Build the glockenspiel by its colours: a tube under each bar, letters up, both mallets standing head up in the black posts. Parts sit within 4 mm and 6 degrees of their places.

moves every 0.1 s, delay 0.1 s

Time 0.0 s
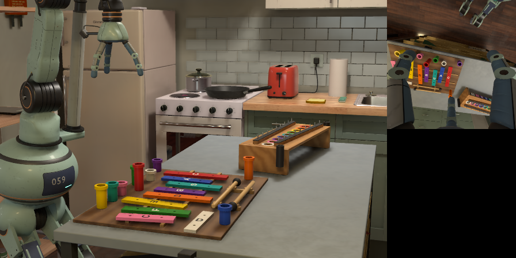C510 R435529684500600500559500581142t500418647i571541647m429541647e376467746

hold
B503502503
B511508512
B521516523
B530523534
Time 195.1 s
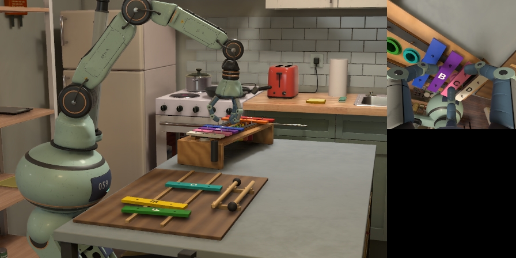C510 R522578734494600503454500411054t500465636i530517636m470517636e447480736

R481503449499499499500
R481504449
R480504449
R481504448500499499500
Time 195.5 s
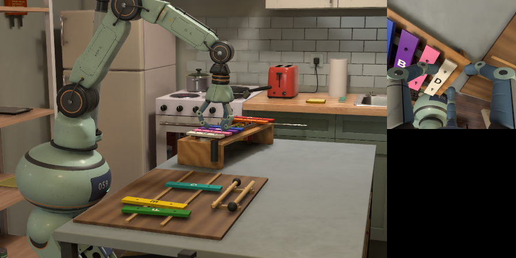C510 R514579712495600503455500411054t500465636i530517636m470517636e442477729

R481505448
R480505448
R480505449500500500500
R480506448500499499500
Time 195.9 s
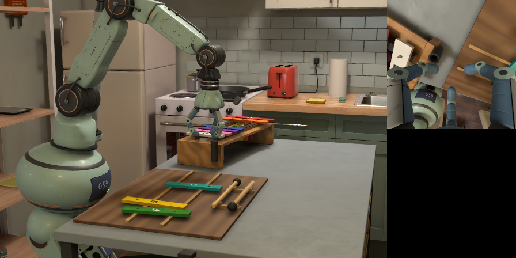C510 R504582687496600504456502410054t500465636i530517636m470517636e440478721

R480506448
R480506448499499499500
R481507449
R481507449500499499500
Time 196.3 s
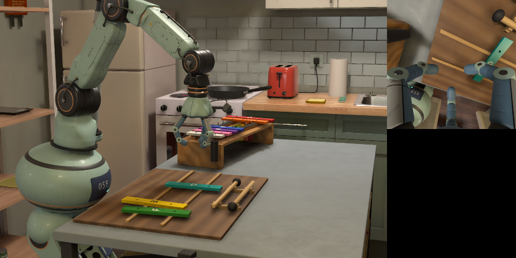C510 R496584667498600504457502410054t500465636i530517636m470517636e439481712

R480507449
R480508448
R480508448499499499500
R480509449
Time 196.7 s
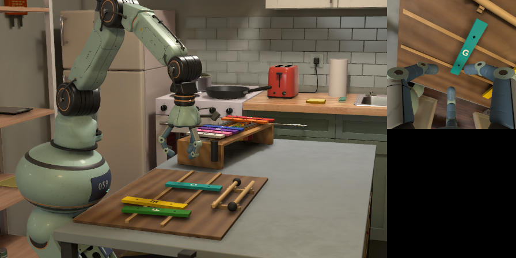C510 R487587645499600504458504409054t500465636i530517636m470517636e439487700

R480509449500499499500
R481510450
R481511450500500499500
R480513450
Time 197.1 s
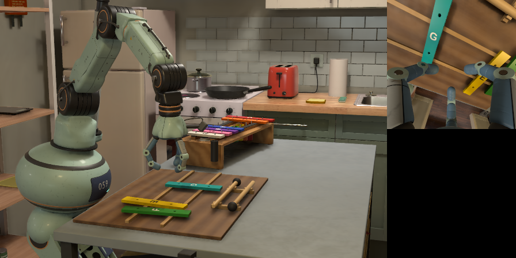C510 R479591623500600505459505409054t500465636i530517636m470517636e437496686

R480514451499499499500
R484516458
R489516471500499499500
R493512483
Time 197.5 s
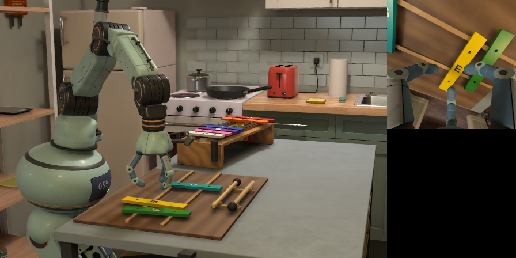C510 R471598604502600505460505408054t500465636i530517636m470517636e435509674

hold
R500501499
hold
hold
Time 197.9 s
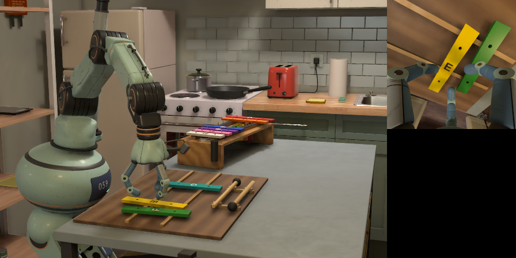C510 R470600601502600505461506408054t500465636i530517636m470517636e435511672

hold
R501507500
R502514500499501500500
R501516501
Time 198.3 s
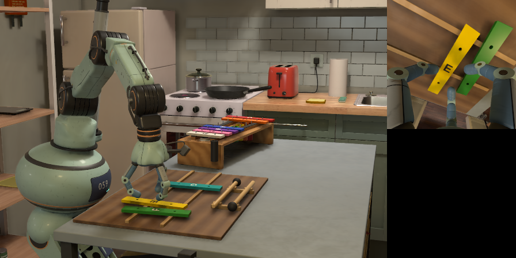C510 R470603601502600505460505408054t500465636i530517636m470517636e435512672

R500513501
R500511501
R501510500
R501506500
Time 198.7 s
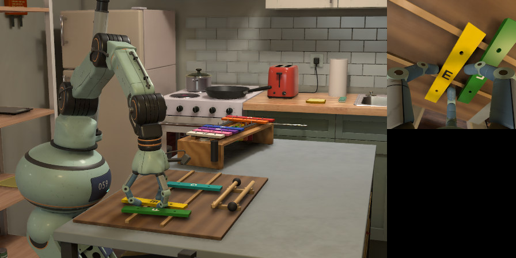C510 R470608601502600504460505408054t500465636i530517636m470517636e436513671

R500503500
Ri501501501
Rt500504498i495498498m505497497
Rt500502499i499500500m502499500
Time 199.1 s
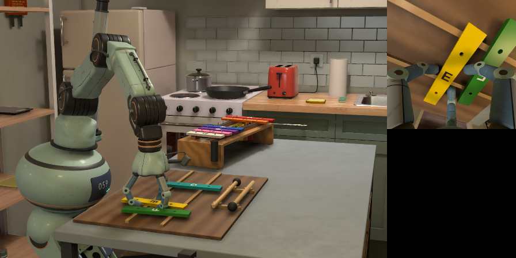C510 R471608601503600503460504408050t500467636i529516635m471516635e436513672

Rt500504498i496498498m504498498
Rt500505498i494497497m506497498
hold
Rt500504498i494497497m506497497
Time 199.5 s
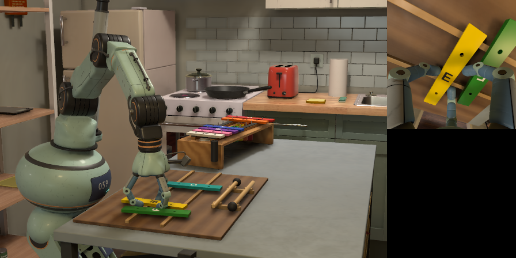C510 R470608601502600504460504408043t500470634i525514632m474515634e436513671

Rt500504496i495498497m507496495
Rt500504497i496498498
Ri498498499
hold
